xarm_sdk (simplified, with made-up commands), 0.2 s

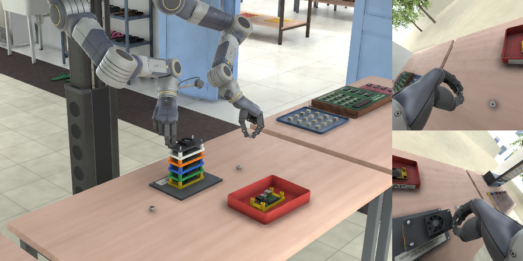R 364 -51 961, 0 0 -100, 67 -75 0, 7, tips 11 36 124, 24 59 125, 6 57 124, -10 42 56, -22 42 51. L 435 269 917, 0 -1 -100, -73 -69 0, 9, tips 15 -35 124, 24 -58 125, 6 -60 125, -10 -43 56, -22 -42 51. Base. Camera 1613 -1261 1686, -64 68 -37, 72 69 1
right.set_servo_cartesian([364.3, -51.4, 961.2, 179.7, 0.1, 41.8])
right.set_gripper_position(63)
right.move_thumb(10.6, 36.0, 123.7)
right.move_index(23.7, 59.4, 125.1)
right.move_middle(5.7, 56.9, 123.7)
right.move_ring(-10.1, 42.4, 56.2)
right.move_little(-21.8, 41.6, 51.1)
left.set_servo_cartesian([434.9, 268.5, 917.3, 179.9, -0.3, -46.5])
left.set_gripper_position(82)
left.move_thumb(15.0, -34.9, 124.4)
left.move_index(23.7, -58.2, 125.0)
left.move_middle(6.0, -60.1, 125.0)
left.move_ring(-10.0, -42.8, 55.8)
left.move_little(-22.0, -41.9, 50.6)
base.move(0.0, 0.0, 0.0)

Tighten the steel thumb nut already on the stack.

right.set_servo_cartesian([366.4, -50.6, 960.7, 179.8, -0.2, 41.3])
right.set_gripper_position(0)
right.move_thumb(17.7, 43.9, 121.7)
right.move_index(22.8, 54.1, 123.4)
right.move_middle(5.7, 55.7, 123.6)
right.move_ring(-10.6, 41.9, 56.6)
right.move_little(-21.3, 41.2, 51.6)
left.set_servo_cartesian([435.0, 268.5, 917.5, 179.9, -0.3, -46.5])
left.set_gripper_position(0)
left.move_thumb(16.5, -47.9, 120.4)
left.move_index(22.6, -53.1, 123.2)
left.move_middle(5.8, -53.1, 122.0)
left.move_ring(-10.2, -43.1, 55.7)
left.move_little(-21.6, -41.9, 50.5)
base.move(0.1, -0.1, 0.0)
